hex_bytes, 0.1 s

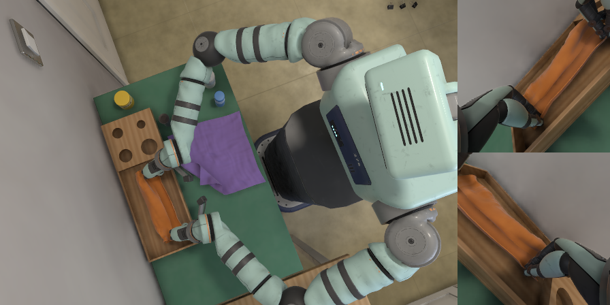R -232 1142 60, -2 100 -1, -93 -2 -36, 0, tips 14 36 105, 18 43 106, 5 36 59. L -147 1142 -119, -1 100 -1, 94 1 35, 0, tips 12 -34 106, 14 -44 106, 5 -37 59. Base. Camera 1165, 0 99 11, 100 0 0

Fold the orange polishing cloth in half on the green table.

8018017ED800800800FF38008008008008008008008008008007FE7ED800800800FFF800800800800800800800800800800800800
